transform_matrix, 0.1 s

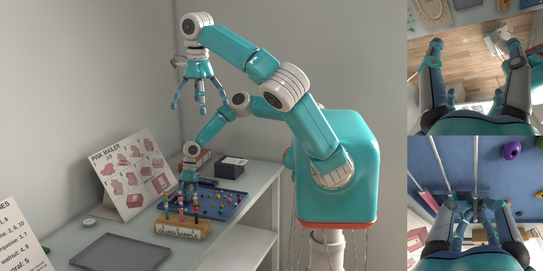R 561 -233 846, 9 31 -95, -47 85 23, 13, tips 0 -13 122, 14 0 122, 0 13 123, -13 0 123. L 401 289 1399, 1 0 -100, 25 -97 1, 126, tips 0 73 123, 73 0 123, 0 -73 123, -73 0 123. Base. Camera 203 1512 1713, 15 -94 -31, -99 -14 -4
right matrix: -0.879 -0.468 0.094 0.561 -0.421 0.852 0.309 -0.233 -0.225 0.232 -0.946 0.846; gripper: 0.013; thumb: 0.000 -0.013 0.122; index: 0.014 0.000 0.122; middle: 0.000 0.013 0.123; ring: -0.013 0.000 0.123
left matrix: 0.968 0.252 0.010 0.401 0.252 -0.968 -0.005 0.289 0.008 0.007 -1.000 1.399; gripper: 0.126; thumb: 0.000 0.073 0.123; index: 0.073 0.000 0.123; middle: 0.000 -0.073 0.123; ring: -0.073 0.000 0.123
base: 0.000 0.000 0.000

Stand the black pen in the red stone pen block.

right matrix: -0.879 -0.468 0.094 0.560 -0.422 0.852 0.309 -0.233 -0.225 0.232 -0.946 0.847; gripper: 0.000; thumb: 0.000 -0.005 0.118; index: 0.002 0.001 0.116; middle: -0.001 -0.001 0.115; ring: 0.000 0.001 0.116
base: 0.000 0.000 0.001
